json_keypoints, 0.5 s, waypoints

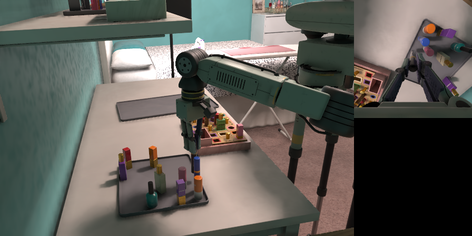R 662 -81 930, 0 -1 -100, 99 10 0, 16. Base. Camera 1073 561 1344, -45 -80 -39, -86 50 -4
{"arm": {"points": [662.1, -80.6, 1049.8, 644.4, -83.3, 929.7, 680.1, -79.5, 929.8]}, "base": [0.0, 0.0, 0.000]}

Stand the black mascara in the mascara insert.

{"arm": {"points": [560.0, -248.1, 1087.4, 545.7, -249.8, 967.4, 574.4, -246.9, 967.4]}, "base": [-0.1, -0.2, 0.000]}
